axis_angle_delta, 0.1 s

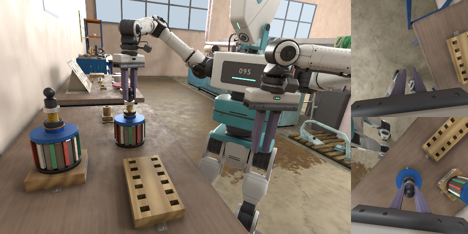R 450 -373 208, 2 0 -100, 100 -5 2, 31. L 474 155 158, 0 0 -100, 59 -80 0, 22. Base. Camera 1049 208 419, -81 -48 -33, -53 85 6

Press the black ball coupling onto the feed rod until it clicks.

right position: -0.1 -0.2 -1.8; rotation: 0.06 0.99 -0.15 1.0; gripper: 2.1
left position: 0.2 -0.1 0.0; rotation: 0.54 0.84 0.08 0.2
base: 0.0 0.0 0.0
